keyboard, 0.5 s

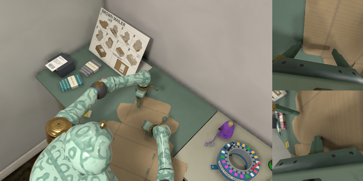R 56 1242 700, -38 72 58, 78 59 -22, 0. L 42 1230 891, -3 100 -3, -41 -4 -91, 104. Base. Camera 1258, 0 79 62, 100 0 0

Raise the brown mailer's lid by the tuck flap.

L> f1 w1
